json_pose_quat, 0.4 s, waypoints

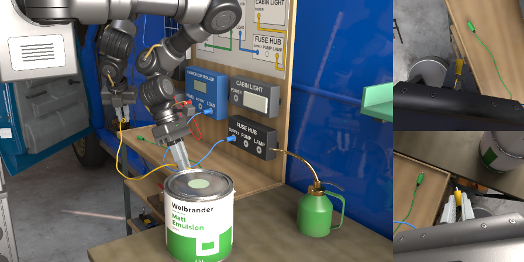R 353 -285 945, 14 -41 -90, -84 -53 11, 12. L 353 127 970, 21 29 -93, 82 -57 1, 12. Base. Camera -139 -1157 1387, 49 81 -33, 85 -52 -1
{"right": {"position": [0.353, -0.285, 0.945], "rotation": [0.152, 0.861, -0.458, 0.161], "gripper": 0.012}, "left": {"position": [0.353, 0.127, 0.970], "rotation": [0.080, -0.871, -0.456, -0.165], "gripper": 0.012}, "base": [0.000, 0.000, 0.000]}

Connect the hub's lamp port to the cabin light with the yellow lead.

{"right": {"position": [0.381, -0.288, 0.970], "rotation": [0.044, 0.937, -0.296, 0.180], "gripper": 0.000}, "left": {"position": [0.383, -0.013, 1.045], "rotation": [-0.068, -0.926, -0.323, -0.182], "gripper": 0.000}}
